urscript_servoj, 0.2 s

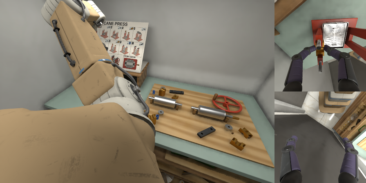R joints 161 17 -127 96 -77 61 64, 347 -216 298, 0 0 -100, 0 100 0, 126, tips 0 -74 146, 0 74 147. L joints 40 136 -82 66 -72 45 154, -74 731 155, 1 1 -100, 55 -84 -1, 17, tips 0 16 145, 0 -17 146. Torso joints 395. Base. Head 80 36. Camera 44 89 479, 14 79 -59, 99 -17 0
servoj([2.8019, 0.2929, -2.2148, 1.6717, -1.3390, 1.0708, 1.1242]) # right
rq_move(0) # right
set_thumb([0.000, -0.074, 0.146]) # right
set_index([0.000, 0.074, 0.147]) # right
servoj([0.7051, 2.3684, -1.4315, 1.1532, -1.2592, 0.7931, 2.6930]) # left
rq_move(221) # left
set_thumb([0.000, 0.016, 0.145]) # left
set_index([0.000, -0.017, 0.146]) # left
set_torso([0.395])
set_base([0.000, 0.000, 0.0000])
set_head([1.3989, 0.6316])

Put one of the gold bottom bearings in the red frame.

servoj([0.7861, 2.3360, -1.4638, 1.1899, -1.2411, 0.7055, 2.7332]) # left
rq_move(251) # left
set_thumb([0.000, 0.002, 0.139]) # left
set_index([0.000, 0.004, 0.136]) # left
set_base([0.000, 0.000, -0.0002])
